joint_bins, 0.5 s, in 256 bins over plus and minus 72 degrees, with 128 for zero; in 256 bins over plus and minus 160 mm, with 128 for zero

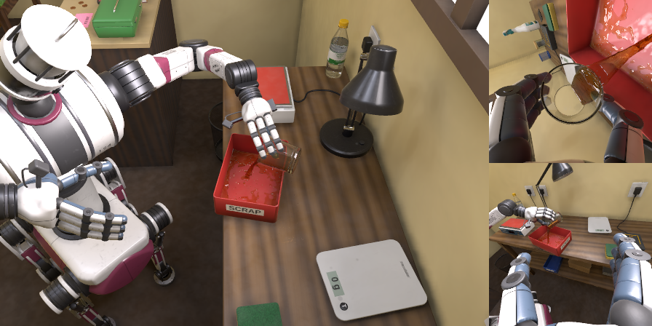R joints 160 60 77 144 86 25 -49, 478 -20 307, 40 84 -36, 90 -44 -1, 126, tips 0 -75 145, 23 74 147, 0 74 147, -23 74 147. L joints -23 60 -117 138 -93 -47 -26, 539 388 148, 82 -36 -44, -22 52 -83, 69, tips 0 45 145, 23 -38 146, 0 -42 147, -23 -40 147. Torso joints 77. Camera 948 -162 881, -45 48 -75, 73 68 0

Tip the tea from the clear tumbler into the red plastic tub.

128 128 128 128 128 128 128 255 128 128 128 128 128 128 128 128 128 128 128 128 132 109 117 130 138 148 79 110 128 128 128 128 128 128 128 128 128 128 128 128 128
